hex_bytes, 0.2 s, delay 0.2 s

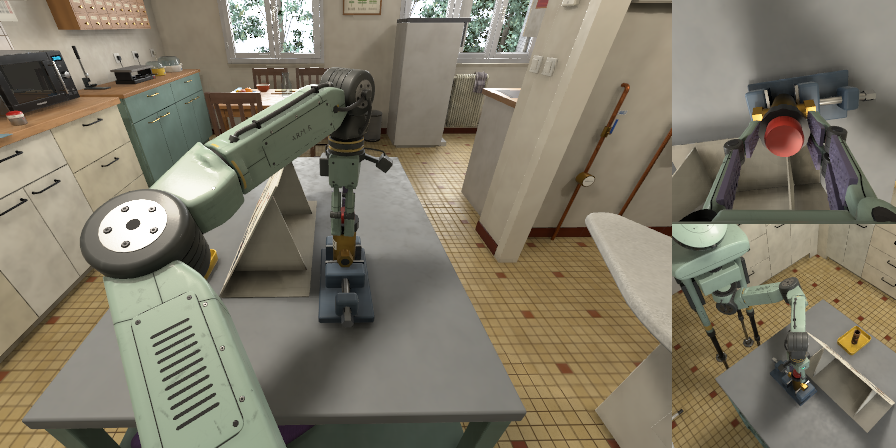R 18 335 525, 0 100 0, -13 0 -99, 57. Base. Camera 487, 0 55 83, 100 0 0

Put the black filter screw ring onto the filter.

800800800800800D1F9CE800800800
